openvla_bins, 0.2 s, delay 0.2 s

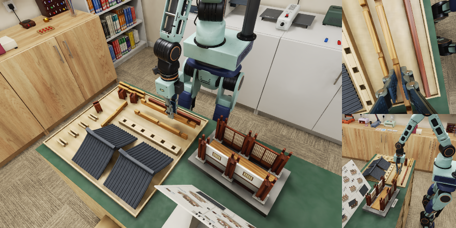R 5 -6 856, 6 70 72, 58 -61 55, 11. Base. Camera 691, -6 -69 -72

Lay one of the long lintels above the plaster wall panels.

147 132 95 128 130 130 0 128 128 128
